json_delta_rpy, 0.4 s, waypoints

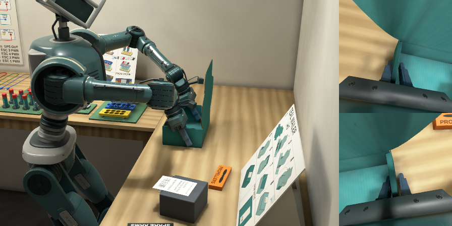R 467 9 24, 44 -17 -88, -20 -98 9, 20. L 522 234 36, 50 -12 -86, -24 -97 0, 19. Base. Camera 352 -1515 779, 2 92 -38, 100 -3 0

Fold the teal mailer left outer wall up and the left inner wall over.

{"right": {"position": {"x": 2.5, "y": -2.5, "z": -19.3}, "rotation": {"roll": -1.7, "pitch": -1.7, "yaw": -0.7}}, "left": {"position": {"x": 1.7, "y": 1.0, "z": -1.1}, "rotation": {"roll": 0.1, "pitch": 0.5, "yaw": 0.4}, "grip": 0.05}, "base": {"forward": 0.0, "left": -0.1, "turn_left": 0.0}}
